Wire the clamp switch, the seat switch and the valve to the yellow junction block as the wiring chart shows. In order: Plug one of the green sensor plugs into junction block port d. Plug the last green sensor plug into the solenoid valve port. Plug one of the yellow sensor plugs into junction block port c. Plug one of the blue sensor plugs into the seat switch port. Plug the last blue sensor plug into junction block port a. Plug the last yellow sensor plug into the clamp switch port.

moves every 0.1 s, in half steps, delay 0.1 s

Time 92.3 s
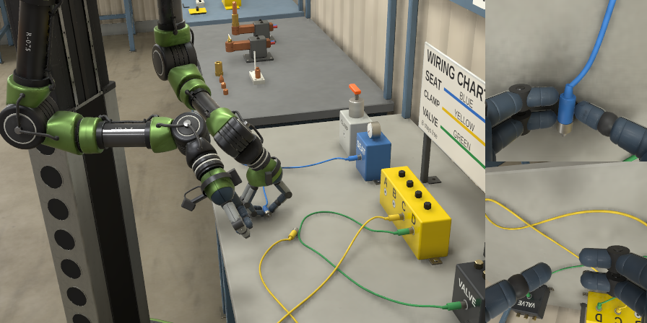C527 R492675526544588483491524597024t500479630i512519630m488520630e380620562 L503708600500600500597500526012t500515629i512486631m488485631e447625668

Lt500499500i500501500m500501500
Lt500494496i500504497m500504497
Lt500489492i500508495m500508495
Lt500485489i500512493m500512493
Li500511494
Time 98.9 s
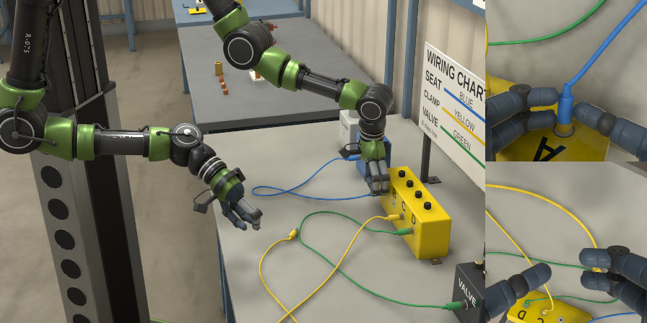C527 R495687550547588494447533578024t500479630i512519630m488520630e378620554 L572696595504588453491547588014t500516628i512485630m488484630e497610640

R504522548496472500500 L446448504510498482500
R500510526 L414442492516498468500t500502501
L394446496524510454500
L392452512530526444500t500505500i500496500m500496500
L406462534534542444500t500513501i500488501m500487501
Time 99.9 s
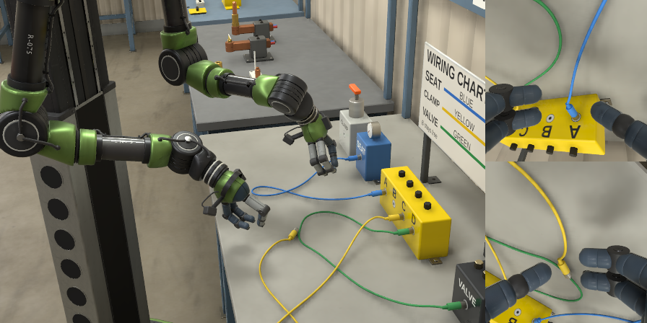C527 R497692560547588501433535565024t500479630i512519630m488520630e380620552 L544681604538588473541510591048t500533633i512468634m488468634e451625660

L436476560534562476500t500507506
L442480554530556482500m500499502
L454484544526546486500t500501501
L464486534520536490500
L478492522512522494500
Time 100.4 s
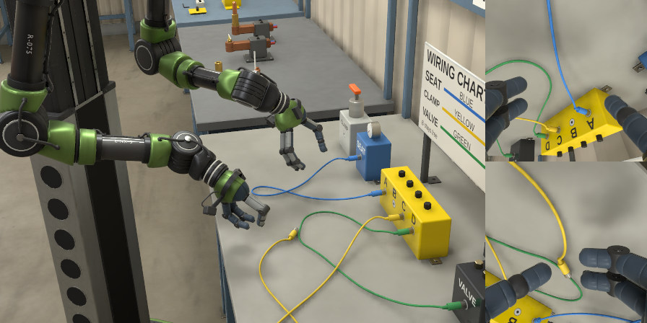C527 R497692560547588501433535565024t500479630i512519630m488520630e380620552 L532676616542588477574482565075t500547646i512454647m488454646e434622677

hold
hold
hold
hold
R508506500500502510500
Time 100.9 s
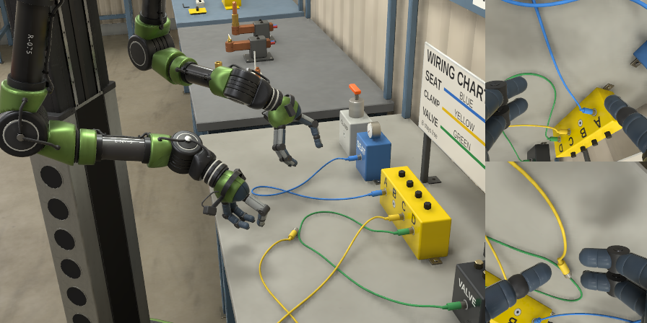C527 R497692560547588501433535565024t500479630i512519630m488520630e380620552 L529675619542588477579476556075t500547646i512454647m488455647e430621681

R516514498500504522500
R526520500502504532500
R528526500502504538500
R530528500502506540500
R530530500500506540500 L500498500
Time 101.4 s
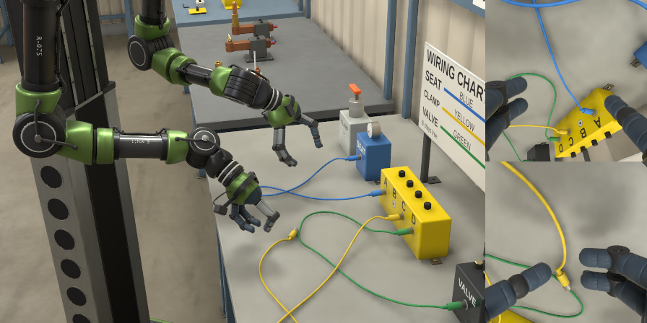C527 R500696560531595501429522567024t500479630i512519630m488520630e388622555 L529675619542588477579477556075t500547646i512454647m488455647e430621681

R526532500500506538500
R522534500500504534500
R514538500500502528500
R508540500500502522500
R502536500500502516500
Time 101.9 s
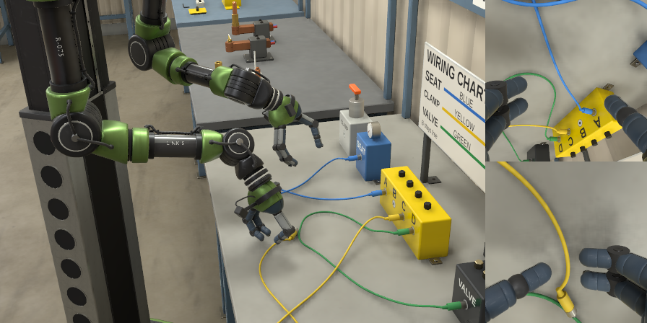C527 R505703560507600500428505569024t500479630i512519630m488520630e405625558 L530675619542588477579477556075t500547646i512454647m488455647e430621681

R500530500
R498518500500500506500
R498508500
hold
Rt500504500i500496500m500496500
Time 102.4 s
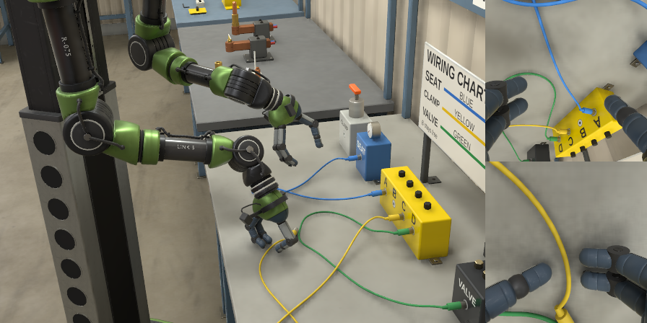C527 R505708560500600500428500570024t500479629i512519630m488520630e411625559 L529675619542588477579477556075t500547646i512454647m488455647e430621681

Rt500505500
Ri500496500m500495500
Rt500505500i500496500m500495500
Rt500505500i500496500m500495500
Ri500496500m500495500
Rt500505500i500496500m500495500
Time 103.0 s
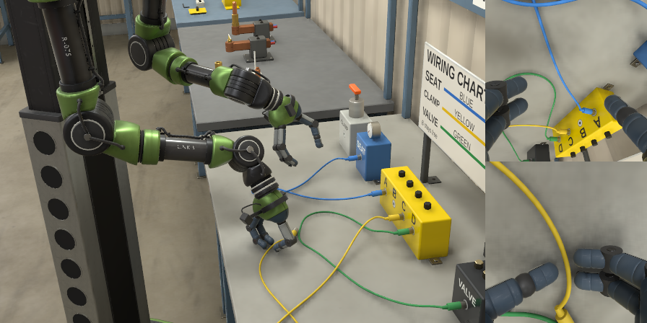C527 R505708560500600500428500570011t500485629i512514630m488513630e412625559 L530675619542588477579477556075t500547646i512454647m488455647e430621681

Rt500504500i500496500m500495500
Rt500504500i500496500m500495500
Rt500504500i500496500m500495500
Rt500504500i500496500m500495500
Rt500505500i500495500m500495499
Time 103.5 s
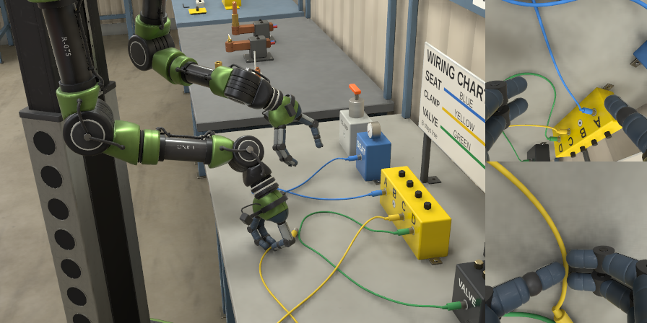C527 R505708560500600500428500570000t500491629i512508630m488507631e411625559 L530675619542588477579477556075t500547646i512454647m488455647e430621681

Rt500505500i500495500m500494499
Rt500500499i500495500
Rt500500499i500494499m500498499
Rt500505497i500497498m500496497
Rt500512493i500493495m500492494
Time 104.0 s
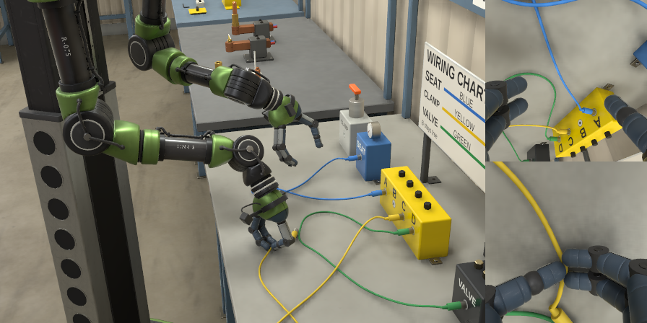C527 R505708560500600500428500570000t500491630i512505632m488504632e411625559 L529675619542588477579477556075t500547646i512454647m488455647e430621681

R498500498t500517488i500490492m500488492
R490488490t500517487i500488492m500487491
R482476482500496498500t500516488i500489493
R476470476500486498500
R476472474500474498500
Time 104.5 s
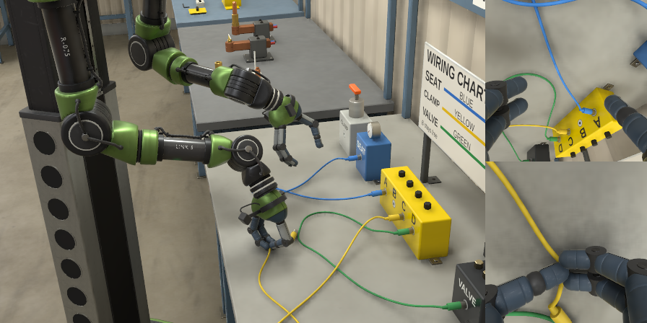C527 R504706559500600500428500569000t500494629i512503630m488504630e410625559 L530675619542588477579477556075t500547646i512454647m488455647e430621681

R480484476500464500500
R482494476500462500500
R478506472500468500500
R474512468500478500500
R472514468
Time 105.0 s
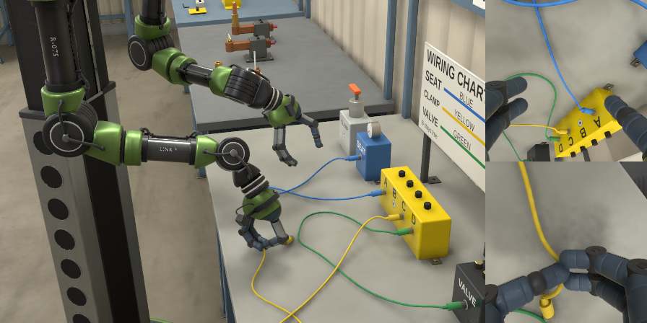C527 R500704554500600500415500552000t500494629i512503630m488504630e402625559 L529675619542588477579477556075t500547646i512454647m488455647e430621681

R474514472
R482508482500498498500
hold
hold
R498500500498500500500
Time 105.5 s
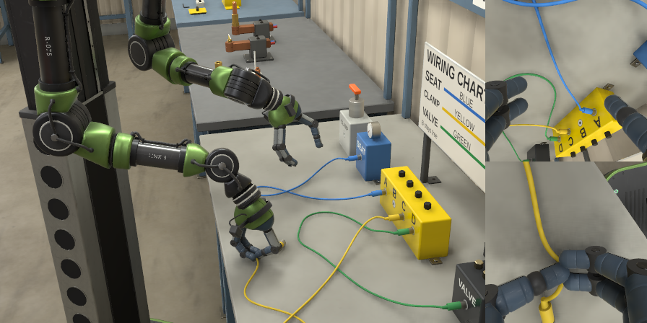C527 R496706548501600501412500547000t500494629i512503630m488504630e398624559 L529675619542588477579477556075t500547646i512454647m488455647e430621681

hold
hold
hold
hold
Rt500513490i500491493m500489493
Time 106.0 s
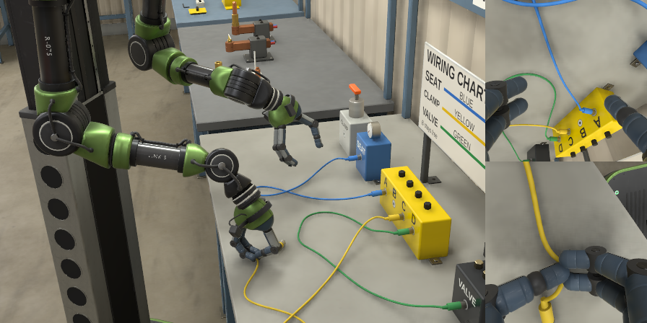C527 R496706548501600500412501547000t500494629i512503630m488504630e398624559 L530675619542588477579477556075t500547646i512454647m488455647e430621681

Rt500504495i500500497m500498497
Rt500492500i500511500m500510500
Rt500487501i500513500m500514500
Rt500483502i500517501m500517501
Rt500489501i500511501m500511501
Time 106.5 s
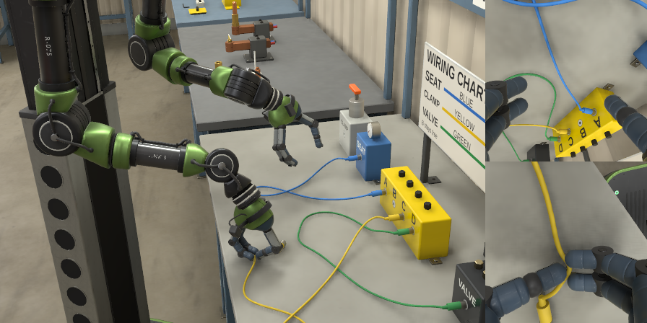C527 R496706548501600500412501547005t500489628i512510630m488511630e398624559 L529675619542588477579477556075t500547646i512454647m488455647e430621681

Rt500496501i500506501m500505501
Rm500501500
R498498500t500501500m500499500
hold
R498490500
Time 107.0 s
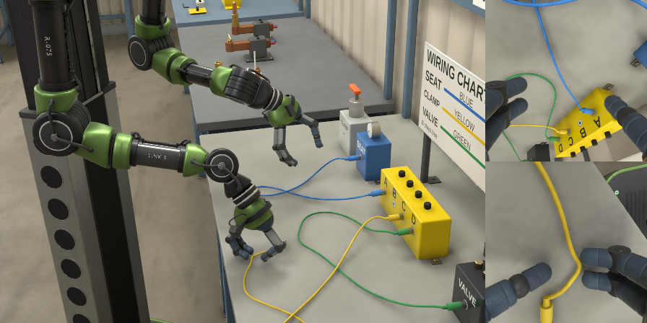C527 R496706548501600500412501547024t500479630i512521631m488520630e398624559 L529675619542588477579477556075t500547646i512454647m488455647e430621681

R500468502500500498500
R504450508502502490500
R512440526502506470500i500499500
R518442540502510452500
R520454550502510440500
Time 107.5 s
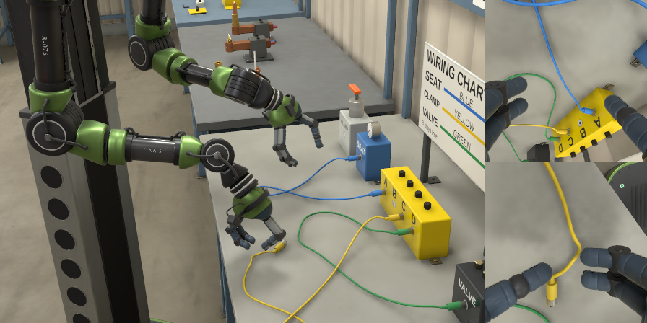C527 R497698550510600500413508549024t500479629i512520631m488520630e394624559 L530675619542588477579477556075t500547646i512454647m488455647e430621681

R520466548504510442500
R518478544504508448500
R516486534504504462500
R510492522502502476500
hold
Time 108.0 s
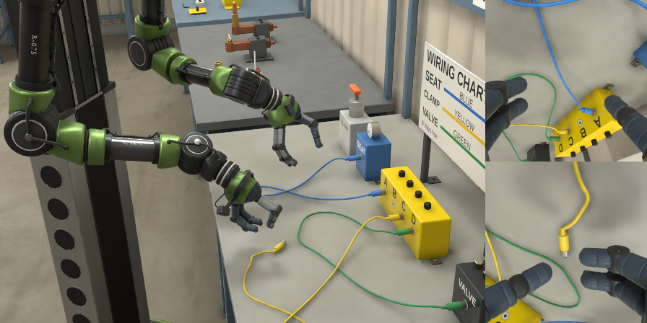C527 R502692559544590500425537555023t500479629i512520631m488520630e384621555 L529675619542588477579477556075t500547646i512454647m488455647e430621681

hold
hold
hold
R504506498502502510500
R510514496502504522500
R518520494502506532500
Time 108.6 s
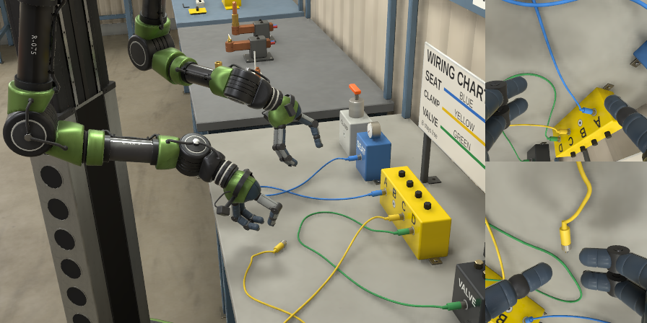C527 R502692560546589501426538555023t500479629i512520631m488520630e384621554 L529675619542588477579477556075t500547646i512454647m488455647e430621681

R522524496502506538500
R524528496502506540500
R522528496502506540500
R518532496502506538500
R514534496502506534500
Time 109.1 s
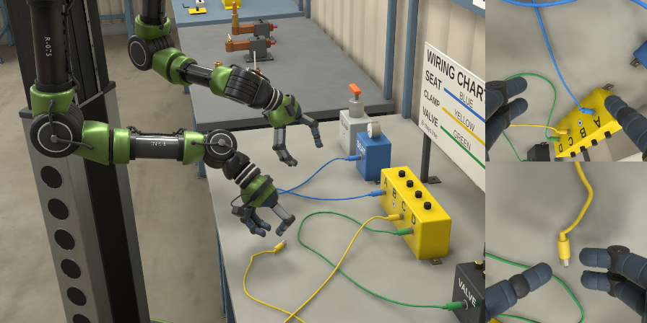C527 R506698559522597500421518559023t500479629i512520631m488520630e397624557 L530675619542588477579477556075t500547646i512454647m488455647e430621681

R510538498500504528500
R506540498500502522500
R502536500500502514500
R500528500500500510500
R500518500
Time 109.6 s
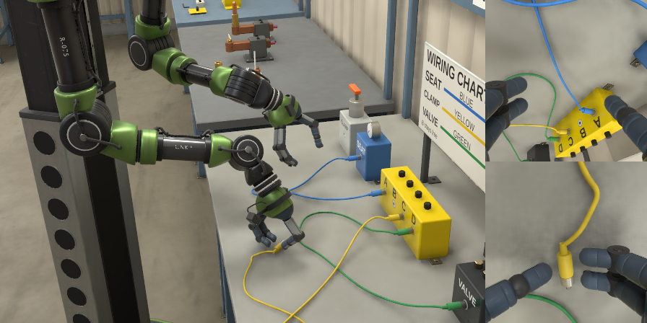C527 R508706558503600501421502561023t500479629i512520631m488520630e411625559 L530675619542588477579477556075t500547646i512454647m488455647e430621681

hold
R498502500
Rt500504500i500496500m500496500
Ri500495500m500495500
Rt500504500i500495500
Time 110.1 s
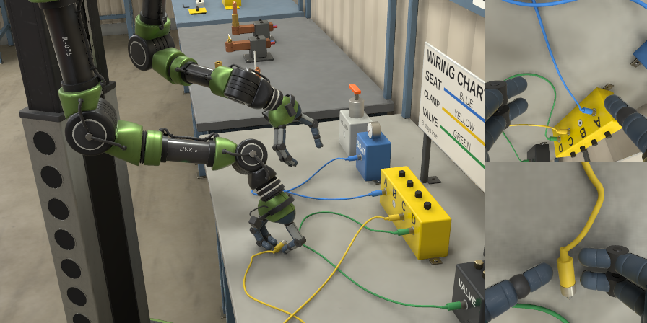C527 R509708558500600501421500561020t500481629i512518631m488518630e413625559 L530675619542588477579477556075t500547646i512454647m488455647e430621681

Rt500504501i500495500m500495500
Rt500504501i500495500m500495500
Rt500504500i500495500m500495500
Rt500501500i500499500m500499500
Rt500506496i500496497m500497497
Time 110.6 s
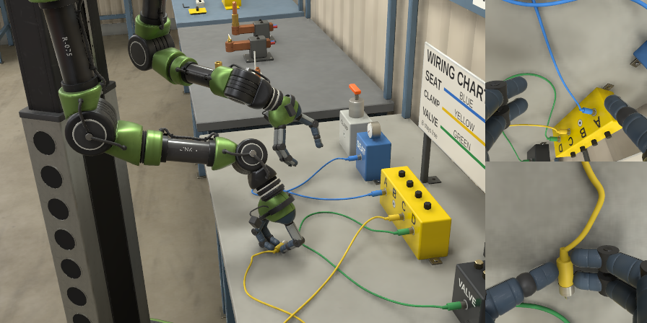C527 R509708558501600500421500561010t500485630i512512631m488512631e413625559 L530675619542588477579477556075t500547646i512454647m488455647e430621681

Rt500512492i500492495m500492495
Rt500516489i500488493m500489493
Rt500511493i500491495m500492496
Rt500508496i500492496
Rt500509495
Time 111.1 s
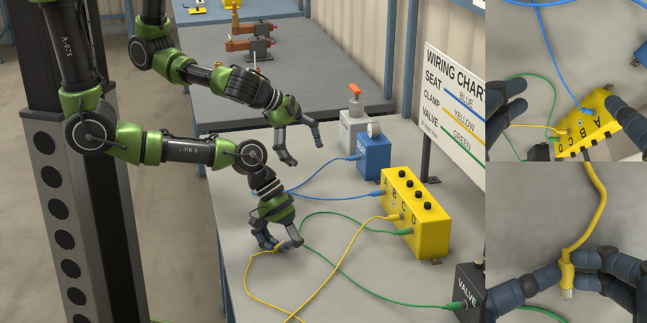C527 R508708558500600501421500561007t500488627i512512630m488512630e413625559 L530675619542588477579477556075t500547646i512454647m488455647e430621681

hold
hold
R498480500500502498500
R500460500500504492500
R502442500500508478500
R502436498500514462500
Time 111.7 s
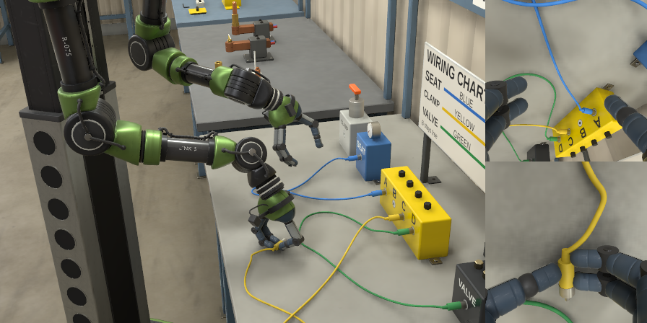C527 R509706558502600501421501562007t500488628i512512630m488512630e412625559 L530675619542588477579477556075t500547646i512454647m488455647e430621681

R504440496502518452500
R506446494502518448500t500511494i500490495m500491496
R506456496504518452500t500512492i500489494m500490495
R506464496504514458500t500513491i500488493m500489494
R504478498504510472500
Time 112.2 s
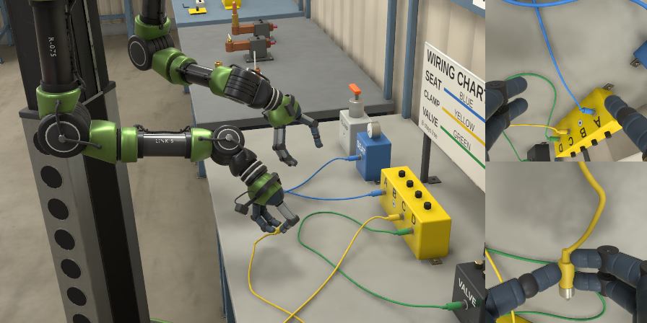C527 R511694557531595500432523570007t500488628i512512630m488512630e398624557 L529675619542588477579477556075t500547646i512454647m488455647e430621681

Rt500510494i500491495m500491495
R500496500t500509495i500491496m500492496
hold
hold
hold
